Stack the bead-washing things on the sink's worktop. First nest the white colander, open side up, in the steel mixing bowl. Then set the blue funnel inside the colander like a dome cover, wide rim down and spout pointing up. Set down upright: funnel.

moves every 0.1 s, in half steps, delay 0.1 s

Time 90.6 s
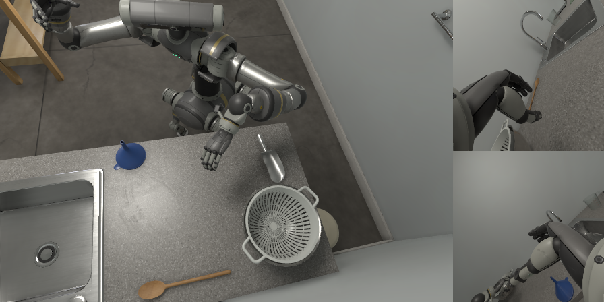C564 R395617409587503451451490413080t513490603i518589604m503590605r489590602l476588586e349694470 L499681330495591458564535568040t512488605i518434606m503435606r490434602l477433592e581683400

L399508527503516498500
L398508525502514496500
L396508526502514496500
L396508526503516498500e435484439
L396508526503516498500e430482442
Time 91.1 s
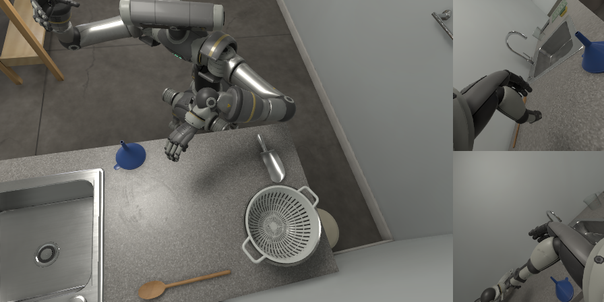C564 R395617409587503451451490413080t513490603i518589604m503590605r489590602l476588586e349694470 L471683338492592462574532560040t512488605i518434606m503435606r490434602l477433592e566679383

L399506527502514496500e422482445
L399508527504514495500
L398508525503514498500
L396508526503514498500
L396508526503514498500e409486466
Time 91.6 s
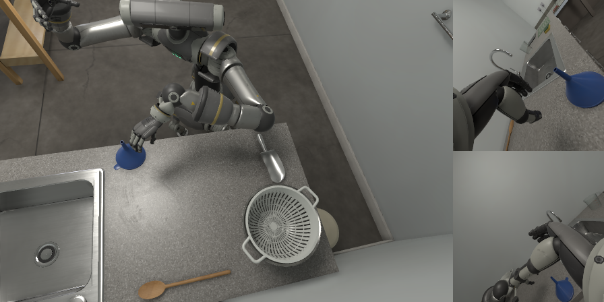C564 R395617409587503451451490413080t513490603i518589604m503590605r489590602l476588586e349694470 L443686345490593466582527550040t512488605i518434606m503435606r490434602l477433592e544675369

L409506523503514498500
L428504521502512499500
L456504513502506499500
L483502503
hold
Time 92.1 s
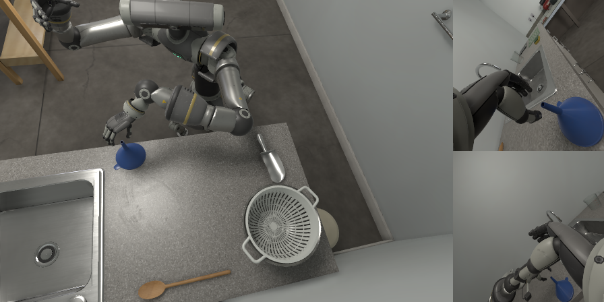C564 R395617409587503451451490413080t513490603i518589604m503590605r489590602l476588586e349694471 L423687351489595469587524543040t512488605i518434606m503435606r490434602l477433592e525673363

hold
L500518500t500498500i500501500m500501500
L499540498500502500500t500494500i500505500m500505500r500504500l500504500
L499548498t500494500i500506500m500506500r500505500l500505500
L500546500t500495500i500506500m500506500
